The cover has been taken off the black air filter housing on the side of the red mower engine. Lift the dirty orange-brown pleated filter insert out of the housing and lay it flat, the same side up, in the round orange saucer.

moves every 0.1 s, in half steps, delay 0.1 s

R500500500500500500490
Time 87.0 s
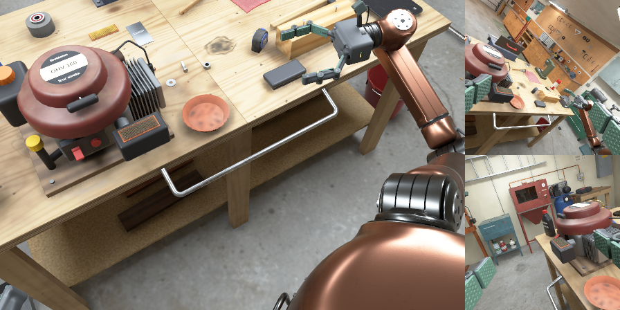C557 R533674432404507475474499597138e628706377 L420628288518509598590458487138e451680174

R488502497501500497500
R467508495503498492481
R437516492506496484500
R407524490511494475481
R381530486514492467500
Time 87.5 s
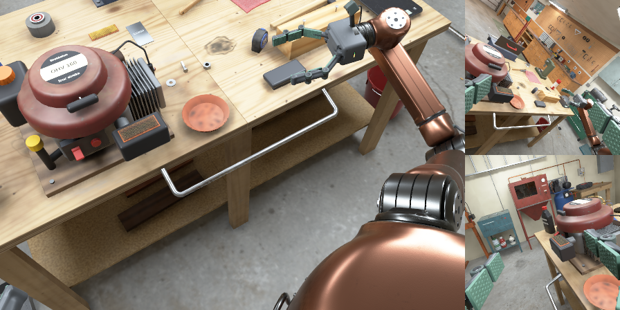C557 R530675432404510474474499596120e627706378 L420628288518509598590458487138e451680174

R364532486516490459487
R356532485518490454500
R352532485519490451484
R355532486521490451500
R355530486521490451485
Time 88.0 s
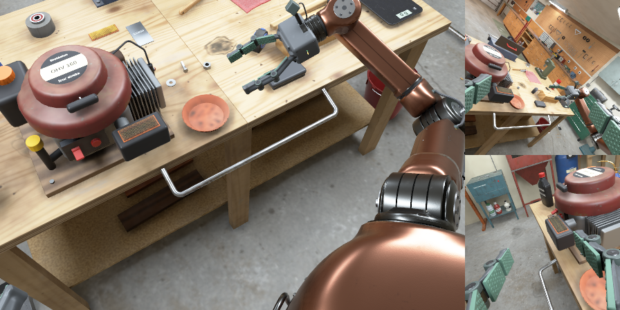C557 R501681429414540470466497594091e619693394 L420628288518509598590458487138e451680174

R357530487521490451500
R358530484521490451484
R371528487519492456500
R392524490518494463500
R412520495514494469500
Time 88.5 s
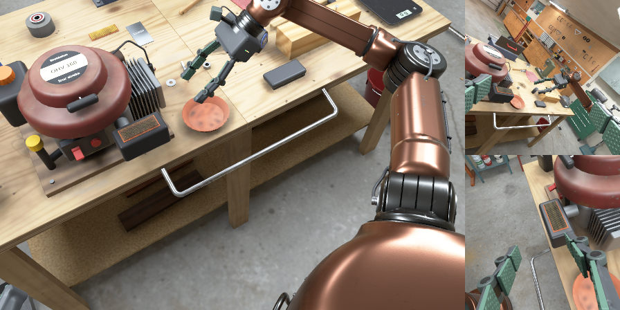C557 R474688425434569471457497590070e598668413 L419628288518509598590458488138e451680174

R423516496514496474500
R426516497512496474500
R423518496511496475500e381492515
R422520494511496475500e372526509
R419526491511494475500e364540501
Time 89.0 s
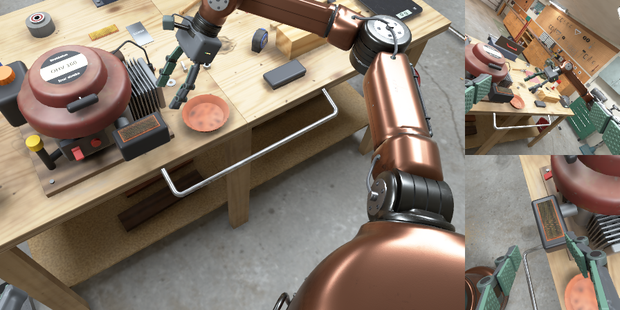C557 R458691424449583475453498588070e577654419 L420628288518509598590458487138e451680174

R413534487512494474500e352536494
R412542486512494474500
R424544484511496477500
R445540486509496482500
R472528491
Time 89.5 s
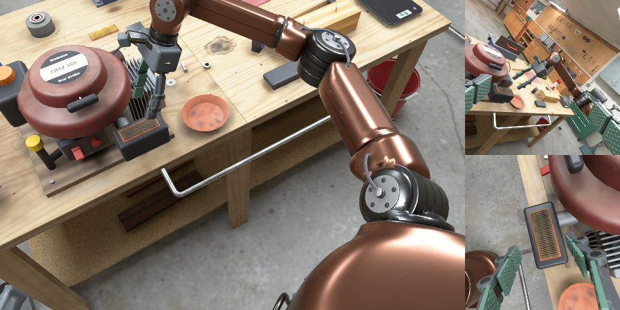C557 R444698422464591479449500586070e550661417 L419629288518509598590458488138e451680174

hold
R497506499502500499500
R500500500
hold
R500498500500500500494
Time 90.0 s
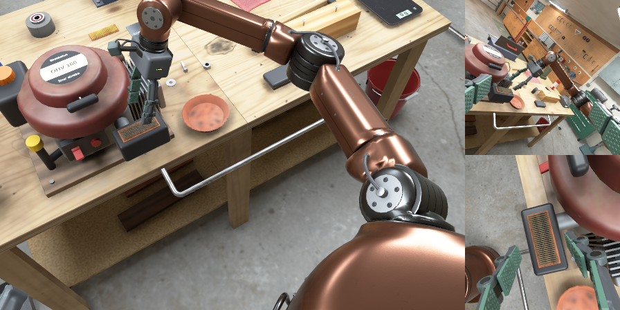C557 R440702421468593481449500586070e543662416 L419628288518509598590458487138e451680174

R497512497
R490536493500502500500
R483558488
R481568487
R482562489500502500500
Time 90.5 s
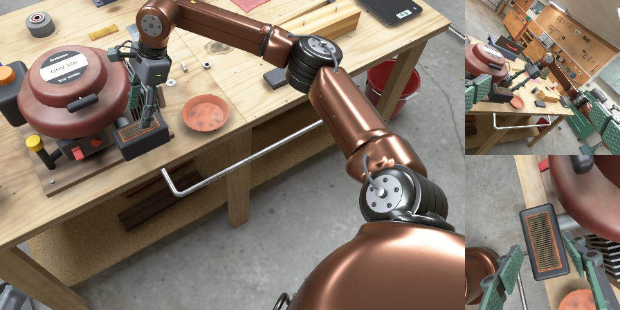C557 R438707420468593481449500586064e543663416 L419628288518509598590458487138e451680174

R487548491
R490530493
hold
hold
hold
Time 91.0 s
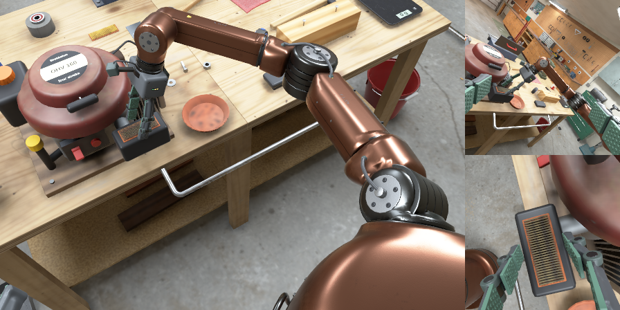C557 R436715418468593481450500587064e541668415 L419628288518509598590458487138e451680174

hold
R500500500500500500475
hold
hold
hold
hold
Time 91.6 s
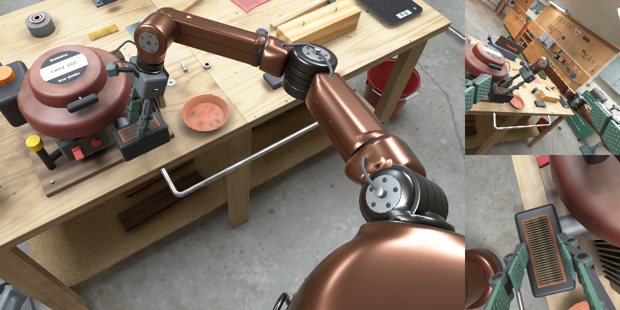C557 R436715418468593481450500587044e541668414 L419628288518509598590458487138e451680174

hold
R502496499
R503484501500504500500
R509470505500508500500
R525452517500518500500
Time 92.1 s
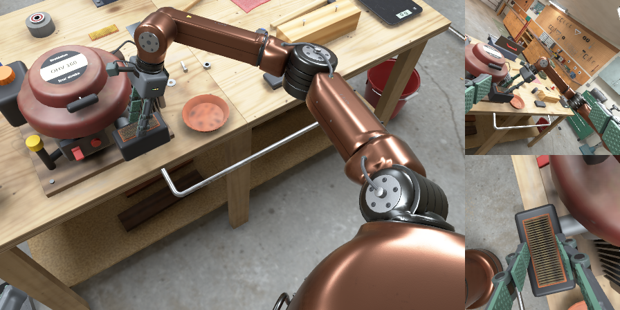C557 R436714419468593482451500587043e541668415 L419629288518509598590458487138e451680174

R547446531500526500500
R576454551500536500500
R598472565500544500500
R610494572500548500500
R611514574499550498500
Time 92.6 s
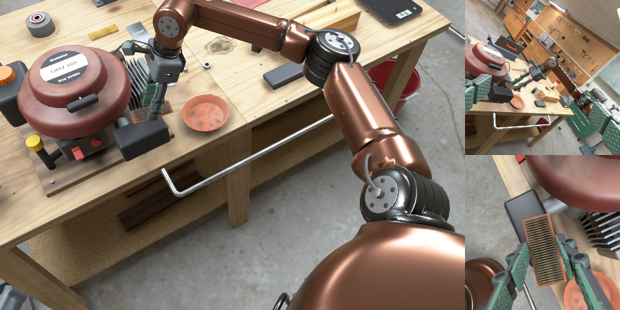C557 R447706427465593489470499595043e552661418 L419628288518509598590458487138e451680174

R608532571499550498500e614468503
R603544569499552498500e600466498
R597558567500552500500e592470495
R592568566500552500500e581464494
R588582563500552500500e571474491
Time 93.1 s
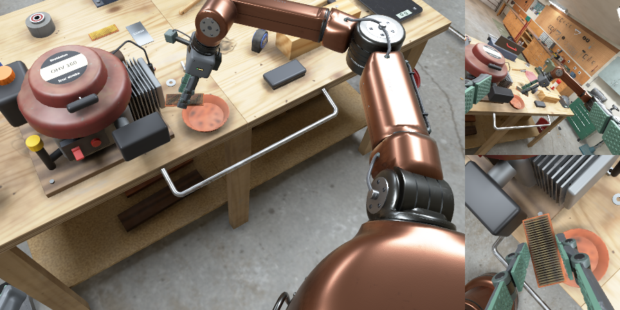C557 R468713441463593502504500600043e574654419 L420628288518509598590458487138e451680174

R579592561500550500500
R565596554500546500500
R550596545501540497500
R528584533502530499500
R512566521502522499500
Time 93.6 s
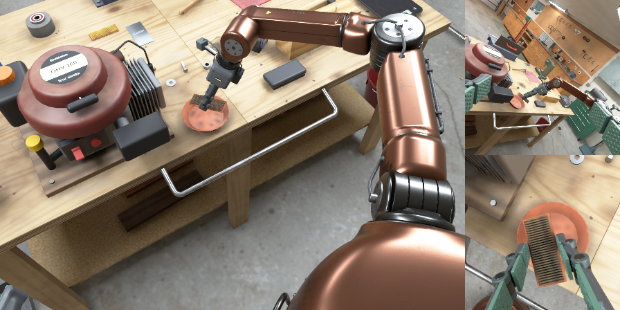C557 R481731452466593513535500594043e585653418 L420628288518509598590458487138e451680174

R502540510 L499500498
hold
R501504502500502500500
R500500500
hold
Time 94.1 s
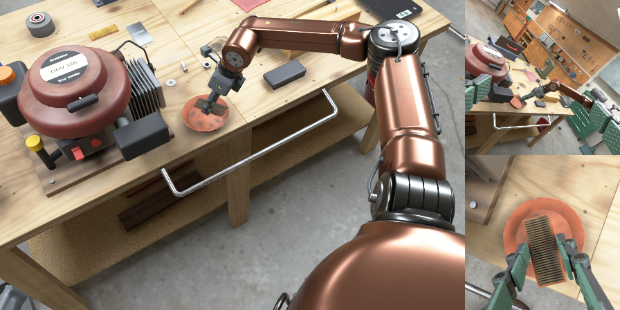C557 R482738454467593516542500591043e584657418 L420628288518509598590458487138e451680174

hold
R496508500
R489524505
R484542508
R479554512
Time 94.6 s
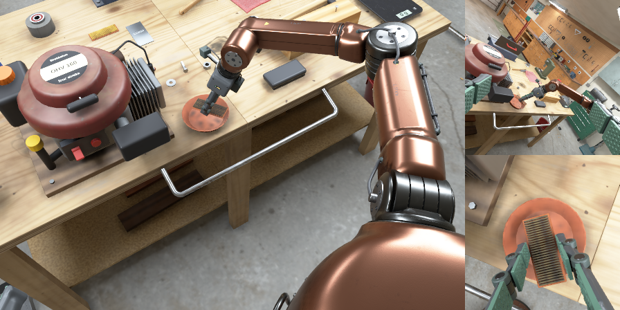C557 R481740454467593515542500591043e583658418 L420628288518509598590458487138e451680174

R481552511
R484546508
R489534505
R493524503
R496514502
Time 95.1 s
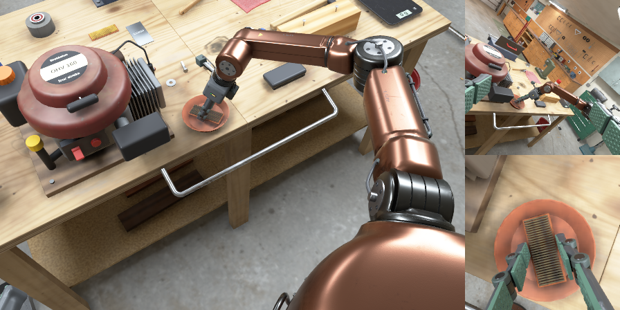C557 R477749456467593515542500591043e579667417 L419628288518509598590458487138e451680174

R500508500
hold
hold
R500508500500500500510
hold
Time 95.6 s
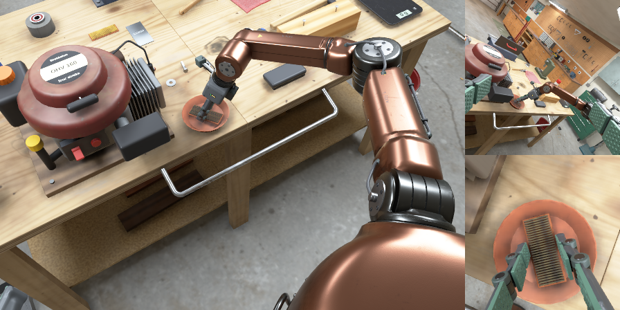C557 R477750456467593515542500591043e578667417 L420628288518509598590458487138e451680174

hold
hold
R502494499500500500511
R507480497
R515462493
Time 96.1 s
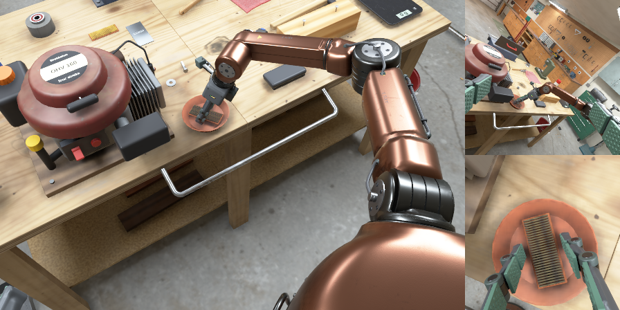C557 R477750456467593515542500591060e578668417 L420628288518509598590458487138e451680174

R524434489
R532412483
R537394481
R539390480
R536398483e535394490
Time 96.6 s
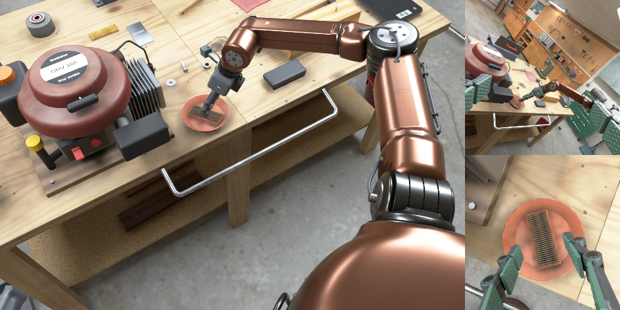C557 R482736454467593516542500591064e584657418 L420628288518509598590458487138e451680174

R530416484e525406488
R519446489e516440491
R510472493e506468495
Re504494498
hold
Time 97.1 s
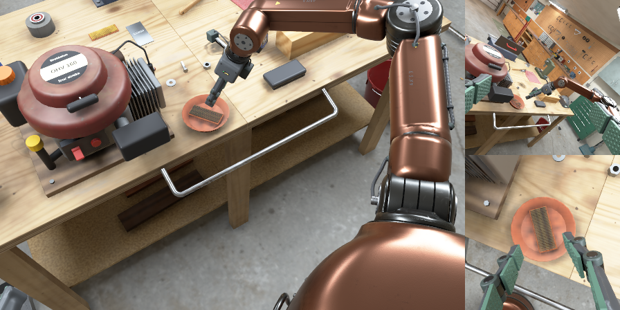C557 R487723452467593515542500591064e589640416 L419628288518509598590458487138e451680174

hold
hold
hold
hold
hold
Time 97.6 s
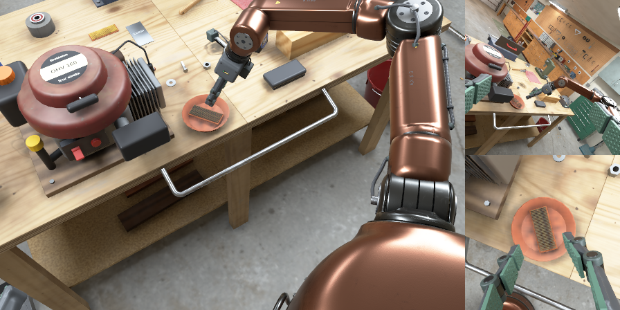C557 R487723452467593515542500591064e589640416 L419628288518509598590458487138e451680174

hold
hold
hold
hold
hold
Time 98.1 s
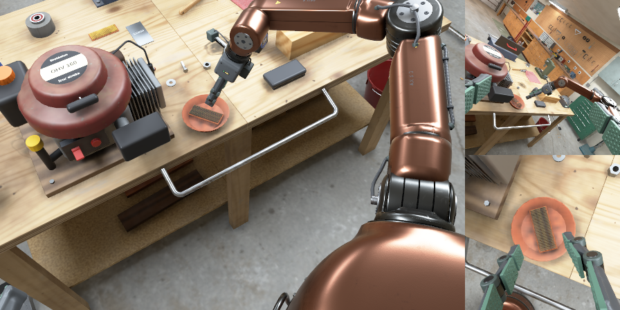C557 R487723452467593515542500591064e589640416 L419628288518509598590458487138e451680174

done
